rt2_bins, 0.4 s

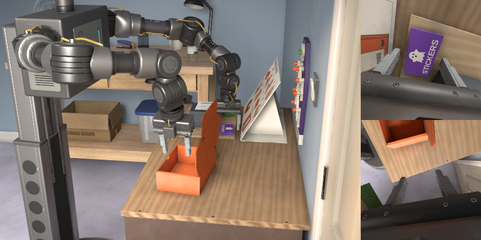R 543 -303 213, 0 26 -97, 100 -2 -1, 60. L 573 364 29, -1 0 -100, -99 -16 1, 85. Base. Camera 902 -1486 785, -26 90 -36, 96 27 -2

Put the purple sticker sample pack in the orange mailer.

0 128 128 128 128 128 128 115 128 128 127 128 128 128 58 128 128 128
